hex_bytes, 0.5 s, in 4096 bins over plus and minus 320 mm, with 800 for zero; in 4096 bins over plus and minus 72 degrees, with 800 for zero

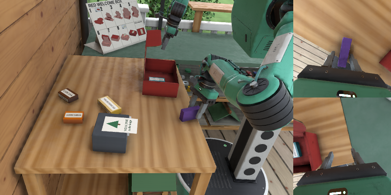R 137 499 1302, -26 97 0, 0 0 100, 60. L 244 570 781, -19 98 -10, -42 0 91, 48. Base. Camera 605, 5 55 83, 100 -8 0

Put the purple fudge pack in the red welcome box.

8008008008008008007577F380383580A838803F3E800800800
